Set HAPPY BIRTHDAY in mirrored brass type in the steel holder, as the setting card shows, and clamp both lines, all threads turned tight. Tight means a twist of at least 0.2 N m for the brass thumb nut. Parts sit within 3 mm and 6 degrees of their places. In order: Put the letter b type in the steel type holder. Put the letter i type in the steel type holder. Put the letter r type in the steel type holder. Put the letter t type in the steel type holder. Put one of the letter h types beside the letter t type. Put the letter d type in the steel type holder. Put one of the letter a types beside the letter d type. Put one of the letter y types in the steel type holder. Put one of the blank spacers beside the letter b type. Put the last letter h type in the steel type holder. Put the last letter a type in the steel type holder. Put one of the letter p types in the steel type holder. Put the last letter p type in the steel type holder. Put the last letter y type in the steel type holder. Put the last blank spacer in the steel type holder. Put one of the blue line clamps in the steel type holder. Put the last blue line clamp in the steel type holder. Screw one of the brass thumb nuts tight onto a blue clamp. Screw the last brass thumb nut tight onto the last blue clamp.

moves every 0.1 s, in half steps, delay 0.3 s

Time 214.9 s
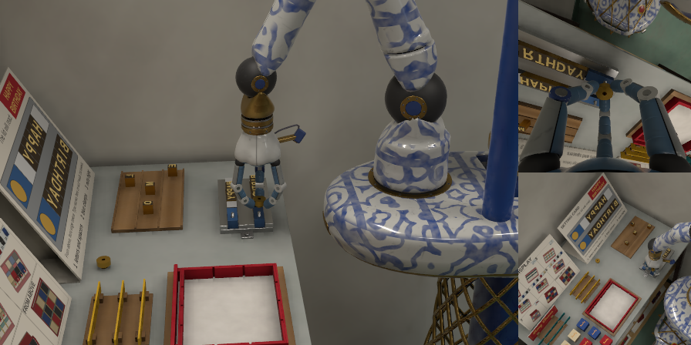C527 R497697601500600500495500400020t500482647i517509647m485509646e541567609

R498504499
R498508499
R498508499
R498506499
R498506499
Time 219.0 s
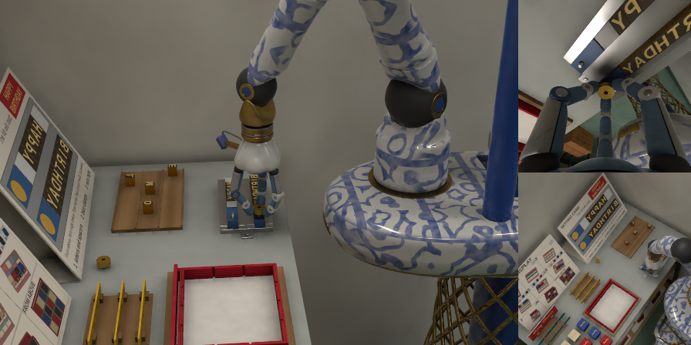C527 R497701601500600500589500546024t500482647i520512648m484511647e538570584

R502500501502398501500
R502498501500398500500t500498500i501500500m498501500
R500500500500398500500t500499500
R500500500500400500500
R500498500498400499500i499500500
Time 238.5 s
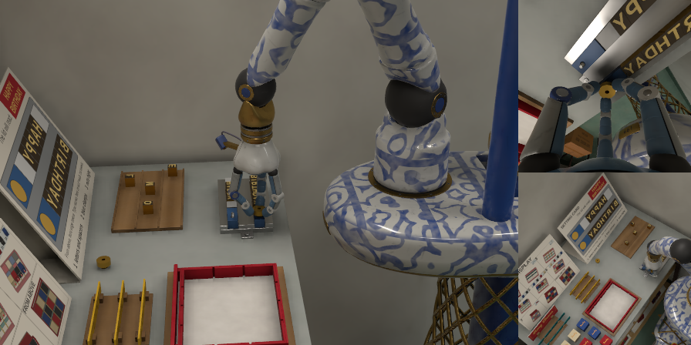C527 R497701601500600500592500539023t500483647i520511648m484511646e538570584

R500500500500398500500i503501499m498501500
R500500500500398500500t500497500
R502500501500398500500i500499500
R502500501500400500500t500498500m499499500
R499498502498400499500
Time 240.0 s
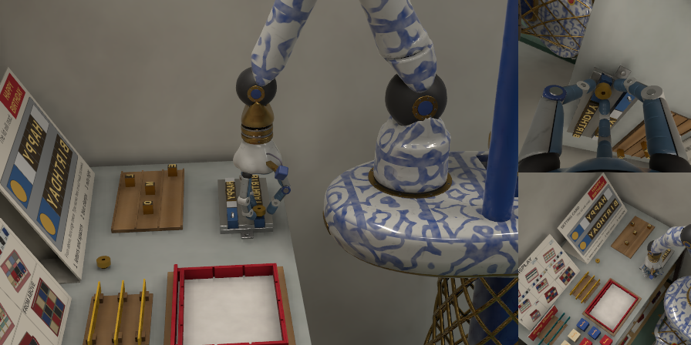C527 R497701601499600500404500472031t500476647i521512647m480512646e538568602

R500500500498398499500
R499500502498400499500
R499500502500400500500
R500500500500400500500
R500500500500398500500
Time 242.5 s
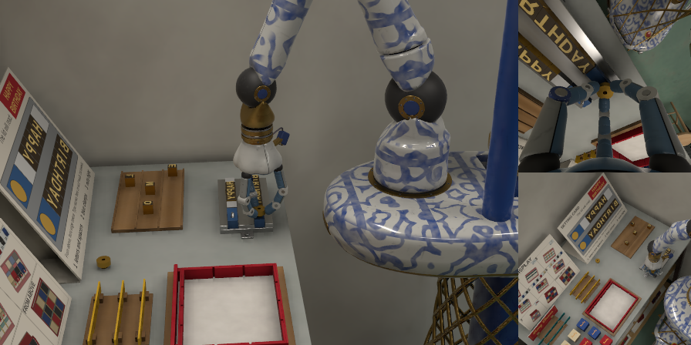C527 R497702601500600500526500403019t500483646i516509646m485508646e537568611

R500498497500606500500
R500496497500606500500
R500496497500606500500
R500498497502606501500
R500498497502606501500
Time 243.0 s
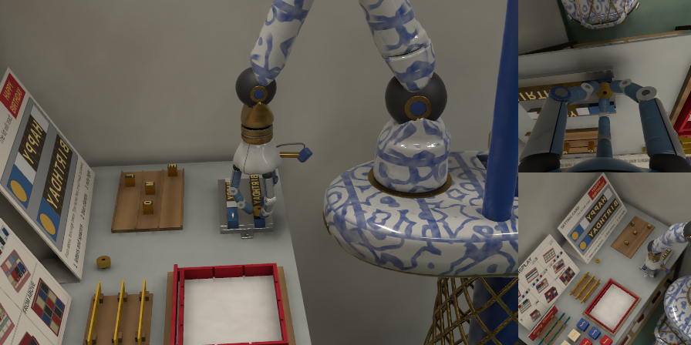C527 R497702601500600500430500429019t500483646i515508646m485508646e537568605

R498496496499606502500
R498496496499606502500
R498498496500606500500
R498498496500606500500
R498496496500606500500
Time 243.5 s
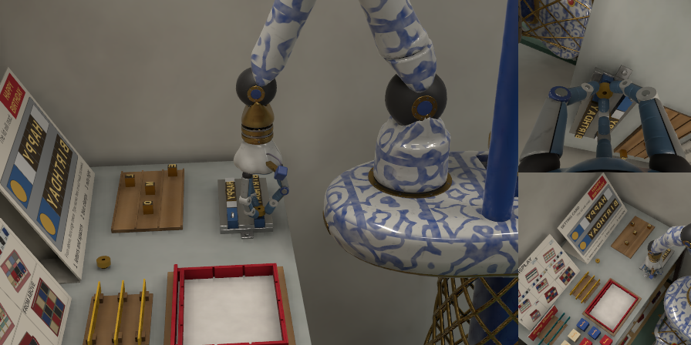C527 R497702601500600500406500533019t500483646i515509646m484508646e537568600

R498498496500606500500
R498498496502606501500
R498496496502606501500
R498498496500606500500
R498498496500602500500
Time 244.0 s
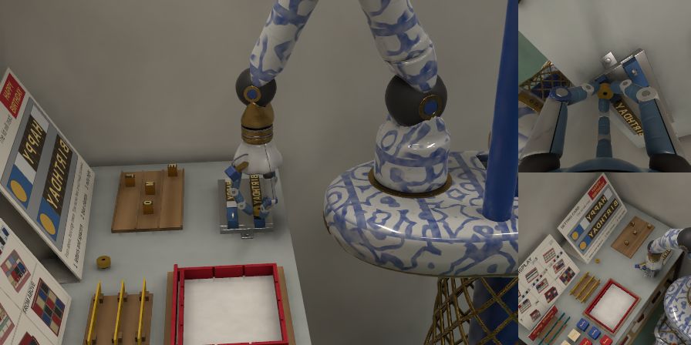C527 R497702601500600500470500596019t500484646i515510646m484508646e537569595

R498496496500584500500
R500498497500564500500
R498498499500552500500e504504481
R498496499500546500500i475491486m517484488
R500498497500540500500
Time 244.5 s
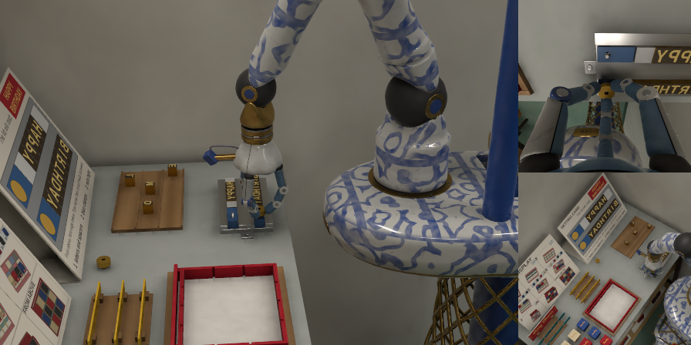C527 R497702601500600500557500582019t500485646i518507647m487513646e538569589

R500498497500534500500i473494486m515480488
R500498497500520500500i473496486m514479488
hold
Ri472498486m514478488
Rt501513493m513477487
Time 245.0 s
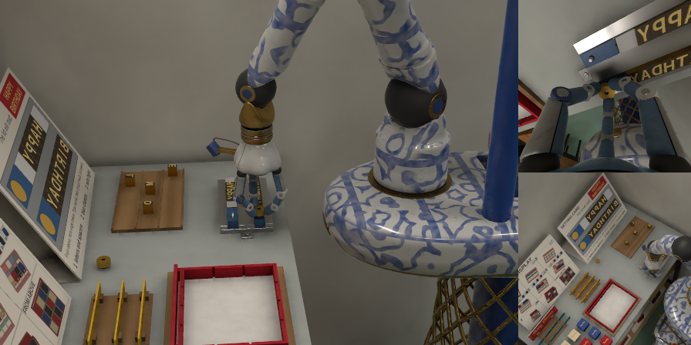C527 R497702601500600500579500562018t500486645i518505647m488514646e538570586

R501498498500502500500t501516491i468496482m517475484
R501498498500512500500t501520488i464493477m522473479
R501498498498524499500t501521488i463493476m523472478
R503498500498530499500t501521488
R503496500500532500500t501520488i463494476
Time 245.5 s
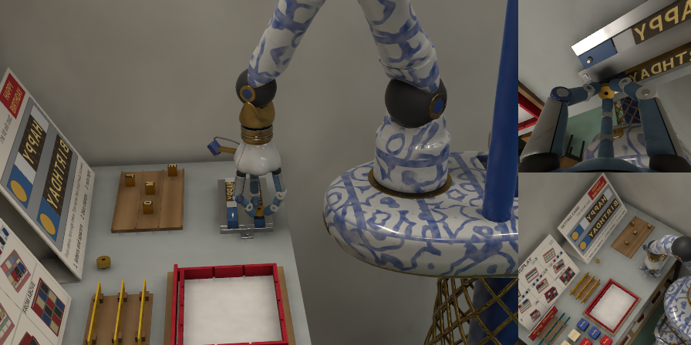C527 R497702601500600500582500558018t500485645i517506646m487513646e538570585

R503496500500532500500t501521487i463495476m523471477
R501498498500530500500
R502498497500518500500t501521488i462496476m522470478
Rt501520488i462497476
Rt501520488m521469477
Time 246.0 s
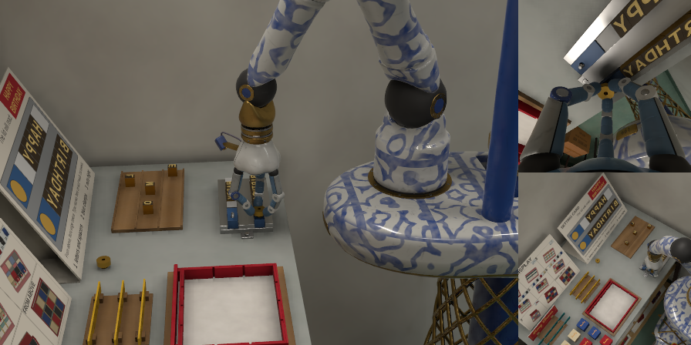C527 R497702602499600500595501530017t500486645i516506646m487513646e538571583

Rt501520488
Rt501516492i469496482m520476483
Rt500506497i490498496m507492496
R502496497t500499500i500501500m500501500
Ri501501500m499501500
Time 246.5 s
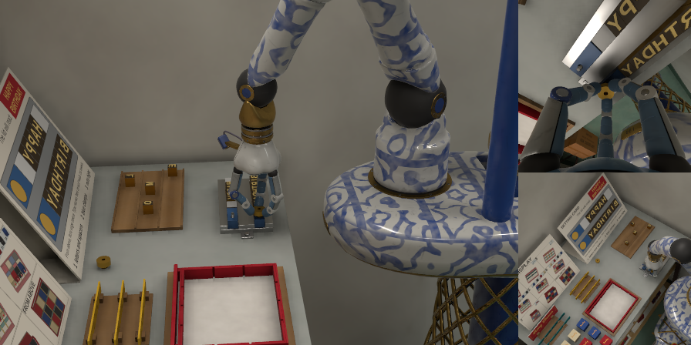C527 R497702602499600500595501530018t500485645i517505646m487512646e538571583

Rt500499500i500502500m498500500
Rt500498499i500502499m497500499
Rt500496500i501503499m496501500
R502500501m497501500
Rt500499500
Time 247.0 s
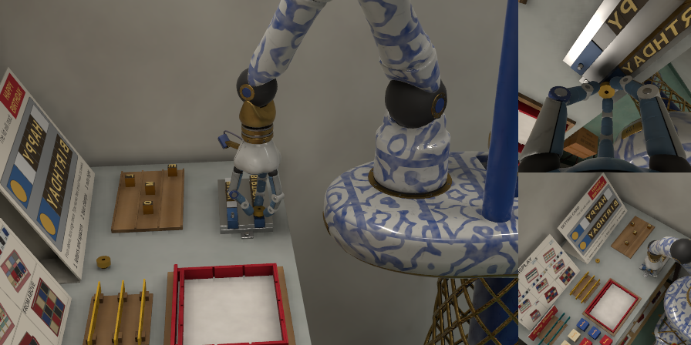C527 R497701601499600500596501530024t500482646i521506647m485514646e539571583

hold
Rt500499500i500501500m499499500
R500498500t500498500i499502500m498498500
R500494500t500497501
R498482499i500502500m498498500
R497470498t500496501i502503500m497500500
R491468496501496498500
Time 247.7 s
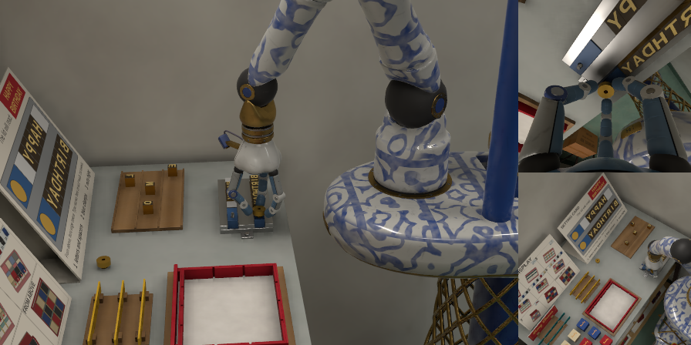C527 R497701601500600500595500530029t500479646i521510646m481513646e539570583

R485474494501488498500
R479484492500478500500
R475490490500468500500
R474496489500464500500m499500500
R471500486500464500500
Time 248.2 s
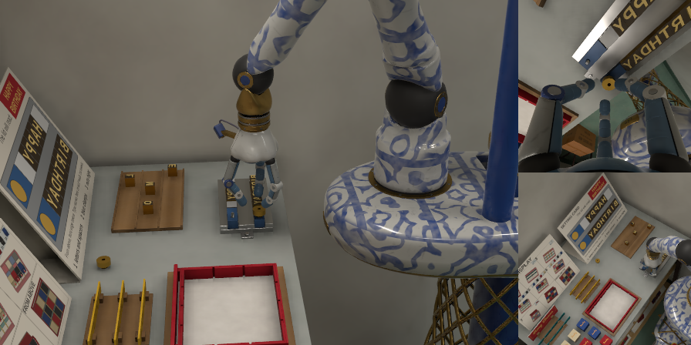C527 R493694600500600500592500539035t500474647i522513646m478513646e544568585

R469500485500464500500
R471500486500464500500
R469500488499464502500
R469500488499464502500
R471500486500464500500
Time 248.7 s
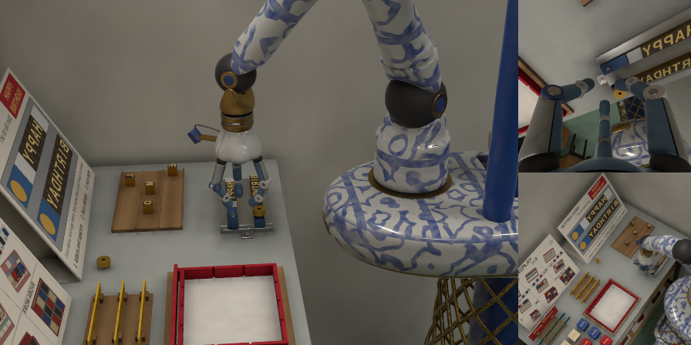C527 R485694596500600501573499568036t500474647i522513646m477513646e539571583

R471498486500464500500
R469498488499464502500
R469500488499464502500
R471500486500464500500
R471500486500464500500
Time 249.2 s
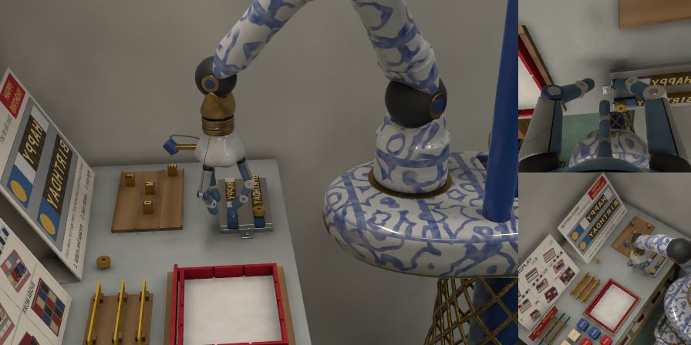C527 R478694592500600500548499588036t500474647i522513646m477513646e534573582

R469500488499464502500
R469500485499466502500
R471500486500466500500
R471500486500464500500
R469500488500464500500
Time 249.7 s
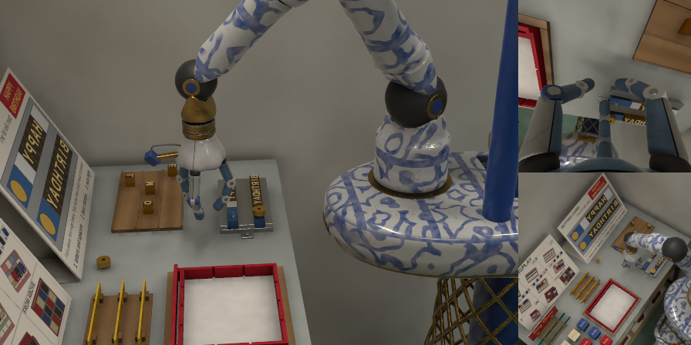C527 R469694589500600500515500599036t500474647i522513646m477513646e528576582

R469500488499464502500
R471498486499464502500
R471500486500464500500
R469500488500464500500
R471500486500464500500
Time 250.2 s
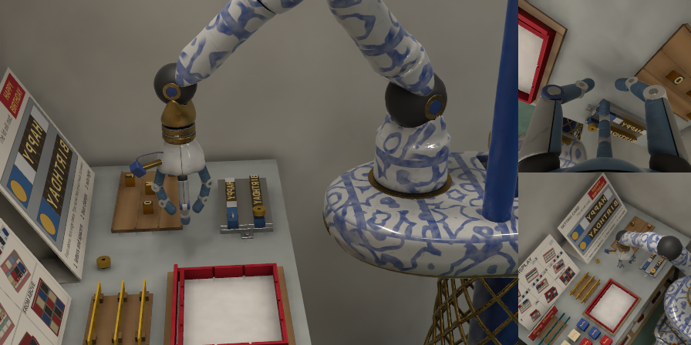C527 R461694585500600500480500598036t500474647i522513646m477513646e523580582

R471500486499464502500
R469500485499464502500
R469500488500464500500
R469498488500464500500
R471500486499466502500
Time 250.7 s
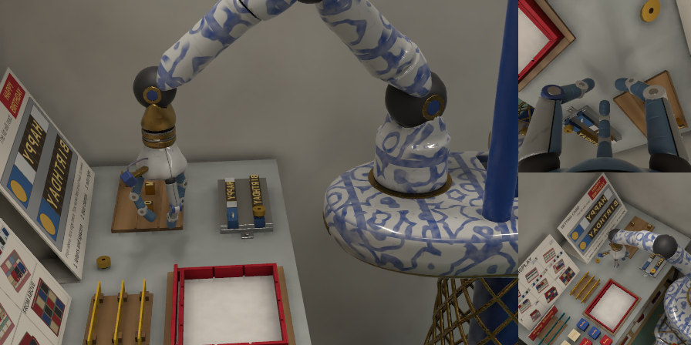C527 R451694580500600500444500583036t500474647i522513646m477513646e517584583

R471500486499464502500
R471500486500464500500
R471500486500464500500
R469500488500464500500
R469500488500464500500
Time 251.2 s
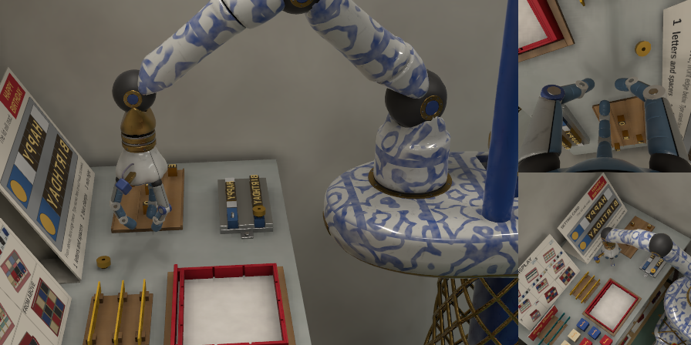C527 R444694577500600500421500561036t500474647i522513646m477513646e512589583

R469500488499464502500
R471500486499464502500
R471500486500464500500
R472502487500464500500
R475504487499466502500
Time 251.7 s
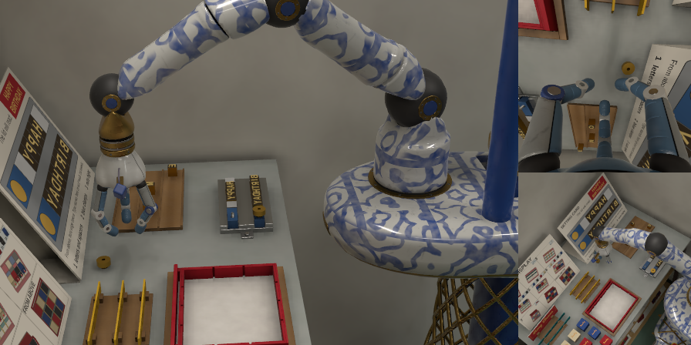C527 R435694573500600500405500530036t500474647i522513646m477513646e506595584

R475508490499468502500
R480518490500476500500
R483526493500486500500
R489530495
R494532498
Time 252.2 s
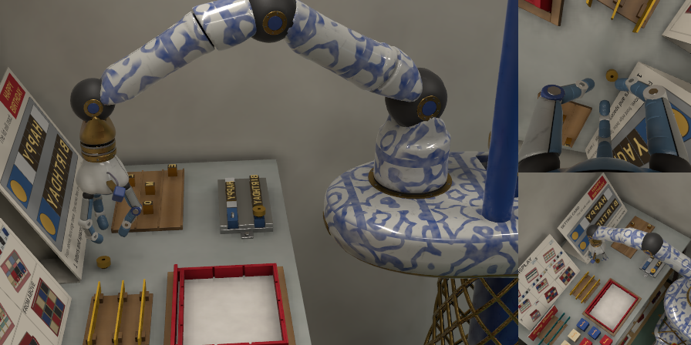C527 R427697569501600500400501496036t500474647i522513646m477513646e500602585

R498522499
R500512500
R500504500
R500502500
hold
